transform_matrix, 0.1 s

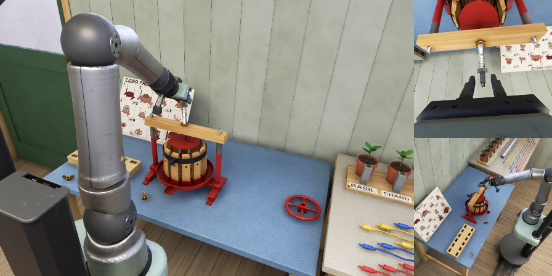R 563 83 382, 77 0 -64, -1 100 0, 36. Base. Camera -347 -399 832, 79 34 -51, 40 -92 2
matrix: -0.640 -0.007 0.768 0.563 -0.007 1.000 0.003 0.083 -0.768 -0.003 -0.640 0.382; gripper: 0.036
base: 0.000 0.000 0.000

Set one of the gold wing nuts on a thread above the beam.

matrix: -0.641 -0.007 0.768 0.563 -0.007 1.000 0.003 0.082 -0.768 -0.004 -0.641 0.393
